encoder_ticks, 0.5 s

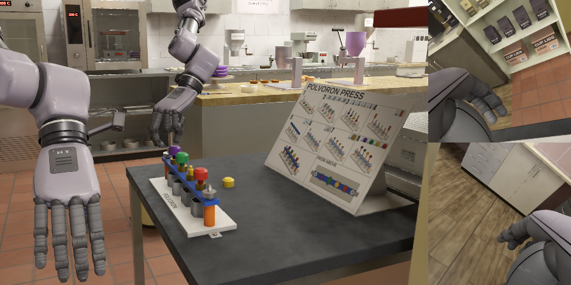R joints 39 -20 31 147 38 -152, 620 59 124, 0 0 -100, 100 0 0, 96, tips 15 -12 123, 26 105 124, 5 106 125, -16 106 122, -40 102 103. L joints -51 43 125 65 -43 -63, 165 294 141, 2 -5 -100, -42 91 -5, 43, tips 15 -18 124, 23 -76 126, 5 -76 126, -11 -40 66, -27 -38 59. Torso joints 725. Base. Camera 1144 37 397, -90 35 -25, 37 93 0
2497,1823,2397,3718,2482,321,96,15,-12,123,26,105,124,5,106,125,-16,106,122,-40,102,103,1473,2536,3471,2792,1560,1337,43,15,-18,124,23,-76,126,5,-76,126,-11,-40,66,-27,-38,59,725,0,0,2048

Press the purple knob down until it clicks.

2497,1823,2397,3718,2482,321,96,15,-12,123,26,105,124,5,106,125,-16,106,122,-40,102,103,1487,2509,3470,2789,1543,1323,43,15,-17,124,23,-76,125,5,-76,126,-12,-40,66,-27,-38,59,725,0,0,2048
